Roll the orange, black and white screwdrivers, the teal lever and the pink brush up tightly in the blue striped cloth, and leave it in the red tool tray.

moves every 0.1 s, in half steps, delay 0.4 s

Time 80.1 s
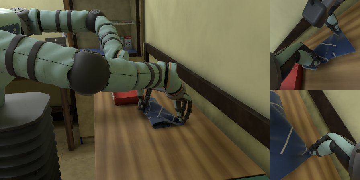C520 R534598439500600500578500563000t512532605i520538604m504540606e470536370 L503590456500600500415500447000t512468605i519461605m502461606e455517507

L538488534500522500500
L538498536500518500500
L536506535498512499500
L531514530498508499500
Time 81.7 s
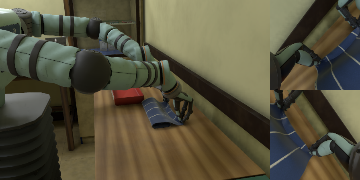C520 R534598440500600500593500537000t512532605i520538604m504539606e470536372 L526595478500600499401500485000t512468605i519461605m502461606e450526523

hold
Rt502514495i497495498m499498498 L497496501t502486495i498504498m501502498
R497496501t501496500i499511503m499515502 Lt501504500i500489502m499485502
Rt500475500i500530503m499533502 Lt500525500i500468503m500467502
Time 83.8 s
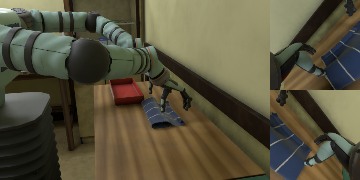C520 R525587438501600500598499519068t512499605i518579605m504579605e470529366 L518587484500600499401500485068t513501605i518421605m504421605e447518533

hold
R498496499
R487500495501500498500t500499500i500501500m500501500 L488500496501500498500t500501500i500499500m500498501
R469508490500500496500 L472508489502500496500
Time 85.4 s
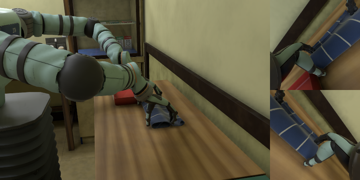C520 R514598435503600501599497515069t512498605i518580605m504580605e467536361 L507598481503600500401503485070t512502605i518420605m504420605e445525535

Rt500504500i500495500m500495500 Lt500496500i500505500m500505500
Rt500504500i500494500m500495500 Lt500496500m500505500
Rt500504500i500495500m500495500 Lt500496500i500505500m500505500
Rt500504500i500495500m500495500 Lt500496500i500505500m500505500
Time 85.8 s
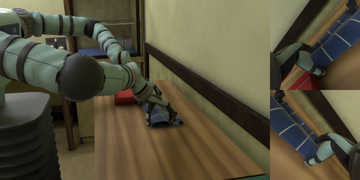C520 R514598435503600501599497515062t513502605i518576605m504576605e467536361 L508598481503600500401503485062t513499605i518424605m504424605e445525535

Rt500504500i500495500m500495500 Lt500496500i500505500m500505500
Rt500504500i500495500m500495500 Lt500496500i500505500m500505500
Rt500504500i500495500m500495500 Lt500496500i500505500m500505500
Rt500504500i500495500m500495500 Lt500496500i500505500m500505500
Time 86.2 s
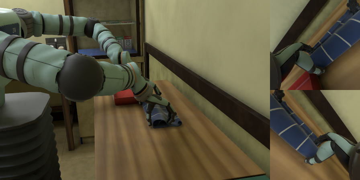C520 R514598435503600501599497515052t513506605i518570605m504570605e467536361 L508598481503600500401503485053t513494605i518429605m504430605e445525535

Rt500504500i500495500m500495500 Lt500496500i500505500m500505500
Rt500504500i500495500m500495500 Lt500496500i500506500m500505500
Rt500505500i500495500m500495500 Lt500495500i500506500m500505500
Rt500505500i500495500m500495500 Lt500495500i500506500m500505500
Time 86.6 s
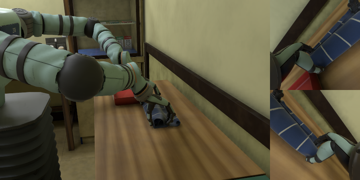C520 R514598435503600501599497515041t513510605i518564605m504564605e467536361 L508598481503600500401503485042t513490605i518435606m504436605e445525535

Rt500505500i500495500m500495500 Lt500495500i500506500m500505500
Rt500505500i500495500m500495500 Lt500495500i500506500m499505500
Rt500506500i500495500m500495500 Lt500495500i500507500m499505500
Rt500506500i500494500m500495500 Lt500494500i500507500m500505500
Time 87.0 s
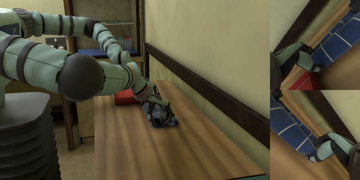C520 R514598435503600501599497515030t513515605i518558605m504558605e467536361 L508598481503600500401503485031t513485605i518441606m504442605e445525535

Rt500506500i500494500m500495500 Lt500494500i500508499m500505500
Rt500506500i500494500m500495500 Lt500494500i500508499m500505500
Rt500506499i500493499m500495500 Lt500493500i500508499m500505500
Rt500507499i500493499m500495500 Lt500493499m500505500
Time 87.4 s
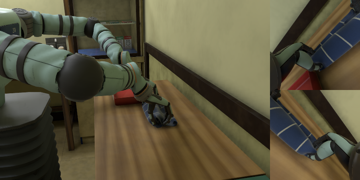C520 R514598435503600501599497515019t513521605i518553606m504552605e467536361 L508598481503600500401503485020t513480605i518448606m503448605e445525535

Rt500506500i500493499m500495500 Lt500493500i499507499m500505500
Ri500494499m500495500 Lt500493499i499506498m500506499
Rt500505500i500494499m500495500 Lt500492499m500506499
Rt500508499i500494498m500495499 Lt501492498m500502499
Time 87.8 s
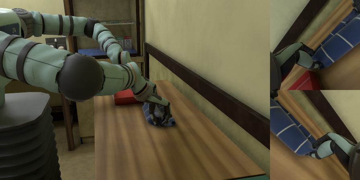C520 R514598435503600501599497515006t513527605i518547606m504546605e467536361 L508598481503600500401503485007t513474605i518455606m503454605e445525535

Rt500509499i500496499 Lt501486496i499507497m501503498
Rt500507498i499496499m500498499 Lt502481494i499511496m501504498
Rt500513496i498492497m500496498 Lt502480493m501505497
Rt501518493i498487494m500494497
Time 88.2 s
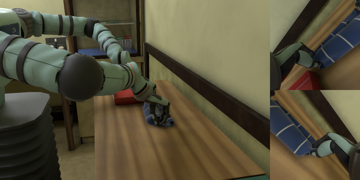C520 R514598435503600501599497515000t513529606i518543606m504541606e467536361 L508598481503600500401503485002t512473606i518459605m503459606e445525535

Rt501519493
hold
hold
hold
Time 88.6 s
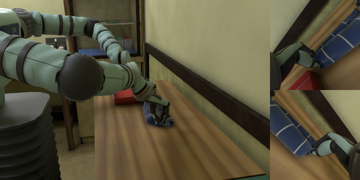C520 R514598435503600501599497515000t513531606i518543606m503539605e467536361 L507598481503600500401503484000t512472606i522461605m504459605e445525535

hold
R498490499 L497490501
R498478499 L497478501e503484499
R498470499 L498470499
R497468501 L496468498
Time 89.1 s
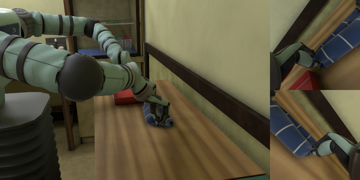C520 R514598435503600501599497515000t512532605i514543605m502538605e467536361 L508598481503600500401503484000t512471605i522461605m504459605e445525535

R497474501 L498474499
L497486501
R497494501
hold
